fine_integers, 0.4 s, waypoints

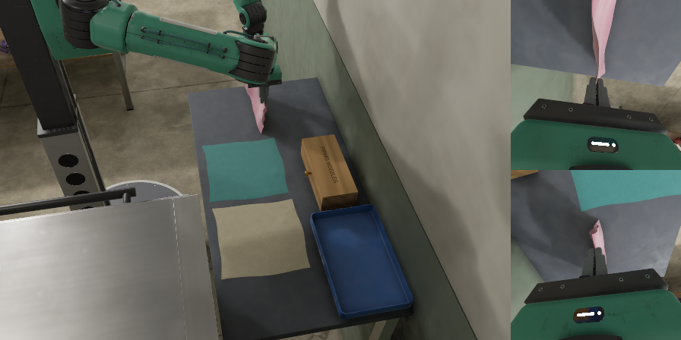R 568 -103 985, 0 0 -100, -100 7 0, 2. L 581 83 984, 1 1 -100, -100 9 0, 2. Base. Camera 217 -1376 2126, 16 64 -75, 97 -25 0
56809,-10333,98454,-21393,23001,19,196,58126,8294,98404,-21137,23089,58,190,0,0,0

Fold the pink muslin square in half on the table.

59683,-10573,95623,-21378,22985,21,513,61056,8153,95608,-21090,23010,-34,8,1,2,-1
